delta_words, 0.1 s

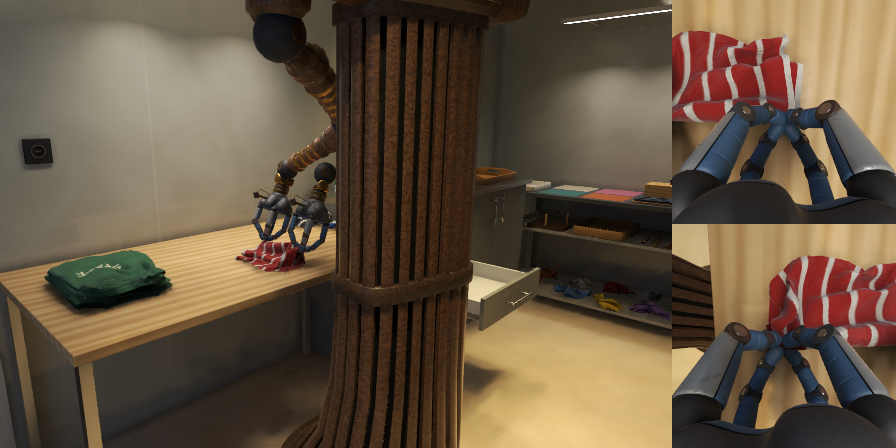R -120 460 1631, -29 91 -29, -6 29 96, 9, tips 0 -17 175, 12 -2 172, 0 12 172, -13 -1 172. L -270 459 1776, -29 91 -29, -96 -29 2, 1, tips 0 12 173, 10 2 171, 1 -9 171, -10 -1 171. Base. Camera 1319, 0 22 98, 100 0 0

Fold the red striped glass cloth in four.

R right 9 down 7 away 10 tipnear 1 tipleft 1 close 9t500522485i472502478m500471479r529501479 L right 9 down 8 away 9 tipnear 1 tipleft 1 close 1t500481486i473498479m499525480r527501479 B500500500
